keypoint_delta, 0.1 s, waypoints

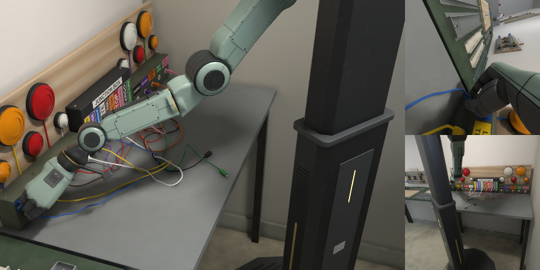R -458 828 935, -60 77 22, -35 0 -94, 0, tips 21 44 148, 22 70 149, 8 54 76, -13 51 68. Base. Camera 880, -1 54 84, 100 1 0

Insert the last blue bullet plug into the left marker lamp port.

R493500504502500505498500496t502524491i504478491m500499501r500499500 B500500499
